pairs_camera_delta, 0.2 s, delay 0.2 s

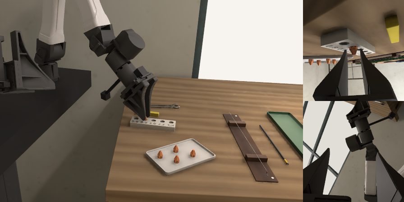R -223 -26 574, 64 -7 76, -76 5 65, 75. L -21 41 852, 61 79 -5, 51 -34 79, 21. Camera 403, 6 -92 -39

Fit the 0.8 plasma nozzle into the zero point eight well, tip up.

R: position x=+0 y=+0 z=+0 | L: position x=+11 y=-17 z=-29 rotation rx=-0.1 ry=+1.1 rz=+0.1 grip=-1
